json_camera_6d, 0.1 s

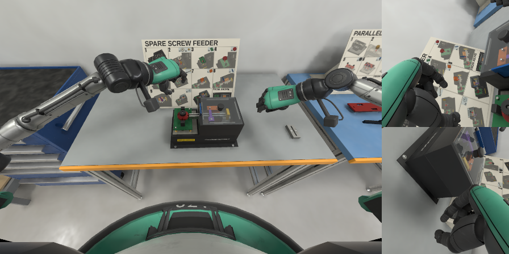R 291 -66 545, 7 19 98, -100 2 7, 6, tips 15 32 124, 15 62 126, 7 44 74, -9 40 66, -22 39 60. L -51 -144 483, 14 14 98, -76 65 2, 29, tips 15 -16 125, 15 -77 126, 6 -44 74, -10 -40 66, -21 -39 59. Base. Head 0 52. Camera 1413, 0 -59 -80
{"right": {"position": [0.291, -0.066, 0.545], "rotation": [0.002, 0.982, -0.188, -0.997, 0.016, 0.071], "gripper": 0.006, "thumb": [0.015, 0.032, 0.124], "index": [0.015, 0.062, 0.126], "middle": [0.007, 0.044, 0.074], "ring": [-0.009, 0.040, 0.066], "little": [-0.022, 0.039, 0.060]}, "left": {"position": [-0.051, -0.144, 0.483], "rotation": [0.633, 0.750, -0.194, -0.762, 0.647, 0.015], "gripper": 0.029, "thumb": [0.015, -0.016, 0.125], "index": [0.015, -0.077, 0.126], "middle": [0.006, -0.044, 0.074], "ring": [-0.010, -0.040, 0.066], "little": [-0.021, -0.039, 0.059]}, "base": [0.000, 0.000, 0.000], "head": [-0.001, 0.907]}

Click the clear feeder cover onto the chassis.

{"right": {"position": [0.292, -0.066, 0.545], "rotation": [0.003, 0.982, -0.188, -0.997, 0.016, 0.072], "gripper": 0.006, "thumb": [0.015, 0.032, 0.124], "index": [0.015, 0.062, 0.126], "middle": [0.006, 0.044, 0.073], "ring": [-0.010, 0.040, 0.065], "little": [-0.022, 0.039, 0.060]}, "left": {"position": [-0.102, -0.157, 0.490], "rotation": [0.648, 0.744, -0.163, -0.757, 0.653, -0.024], "gripper": 0.030, "thumb": [0.015, -0.016, 0.125], "index": [0.015, -0.077, 0.126], "middle": [0.006, -0.044, 0.074], "ring": [-0.010, -0.040, 0.066], "little": [-0.021, -0.038, 0.059]}, "base": [0.000, 0.000, 0.000], "head": [-0.002, 0.907]}
